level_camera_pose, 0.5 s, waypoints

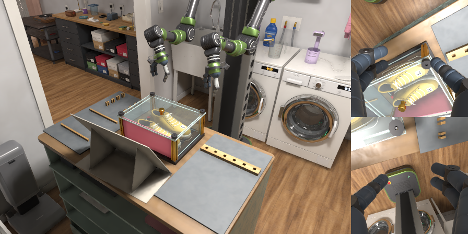R -89 646 1392, -10 99 9, -70 -13 70, 63, tips 0 -41 146, 12 39 147, -12 39 147. L 178 631 1210, -4 99 12, 31 12 -94, 63, tips 0 40 145, 12 -39 147, -12 -39 147. Base. Camera 1748, 0 55 83, 100 0 0
R478662598490599509430487570063t500500500i500500500m500500500 L545658552496599512531512406063t500500500i500500500m500500500 B500500500

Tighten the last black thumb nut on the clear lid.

R485656609485598514430479569063 L552650563494598519531520407063t500501500 B499500500
